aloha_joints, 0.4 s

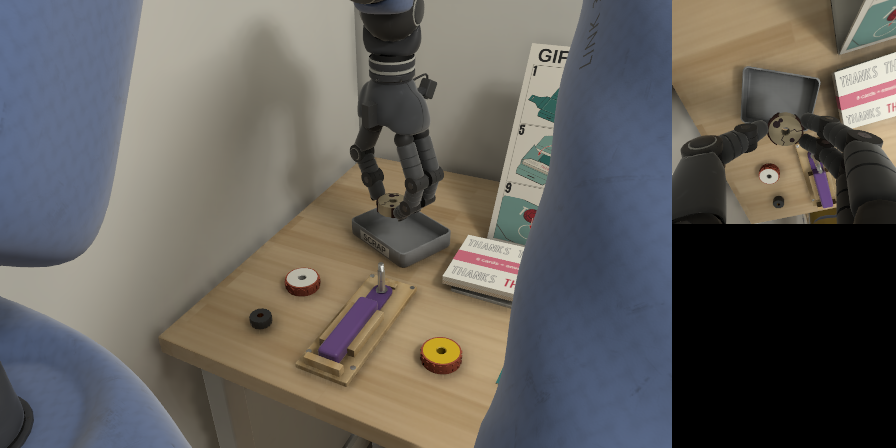R joints 136 -8 -121 92 -49 44 -67, 666 259 95, -1 0 -100, -14 -99 0, 41, tips 0 -32 176, 15 31 178, -15 31 178. Torso joints 457. Camera 33 -228 553, 61 58 -53, 66 -75 -6
[2.375, -0.145, -2.113, 1.613, -0.848, 0.775, -1.175, 0.27, 0.000, -0.032, 0.176, 0.015, 0.031, 0.178, -0.015, 0.031, 0.178, 0.457]

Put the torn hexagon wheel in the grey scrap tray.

[2.341, -0.169, -2.123, 1.565, -0.865, 0.761, -1.120, 0.17, 0.000, -0.021, 0.173, 0.015, 0.022, 0.176, -0.015, 0.021, 0.175, 0.457]
